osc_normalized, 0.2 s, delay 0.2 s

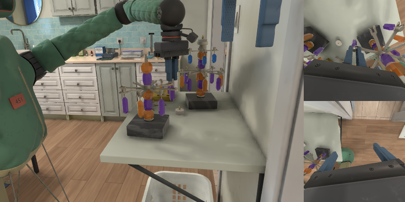R 731 -447 325, 0 0 -100, 0 -100 0, 110. L 686 -57 177, 0 -1 -100, -90 -44 0, 12. Base. Camera 552 -799 345, 8 94 -32, 99 -9 -4

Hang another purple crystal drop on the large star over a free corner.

[0.000, 0.000, 0.000, 0.000, 0.000, 0.000, -1.00, -0.013, -0.003, -0.012, 0.000, 0.000, 0.000, 0.84, 0.000, 0.000, 0.000]
